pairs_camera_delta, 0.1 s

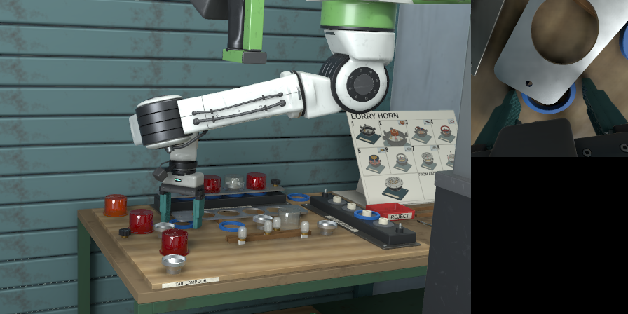R -135 157 1643, -5 98 19, 92 12 -38, 80. Base. Camera 511, 5 -98 -20

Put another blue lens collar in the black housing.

position x=+0 y=-1 z=+0 rotation rx=+0.1 ry=-0.1 rz=+0.1 grip=-20 | base forward=+0 left=+0 turn_left=+0.0
